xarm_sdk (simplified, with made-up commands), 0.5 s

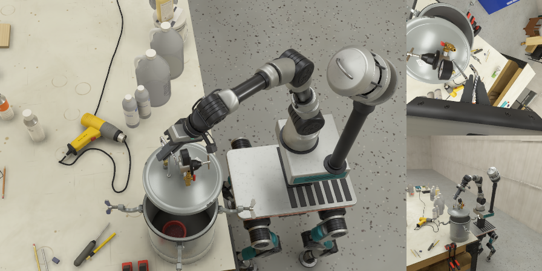R 578 210 1406, 56 1 -83, 78 34 53, 8. Camera 589 1020 2845, -9 -51 -85, -99 14 2
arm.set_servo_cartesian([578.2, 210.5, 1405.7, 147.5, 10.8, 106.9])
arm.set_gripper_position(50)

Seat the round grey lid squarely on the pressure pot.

arm.set_servo_cartesian([604.9, 293.0, 1400.4, 149.2, 10.1, 109.2])
arm.set_gripper_position(3)
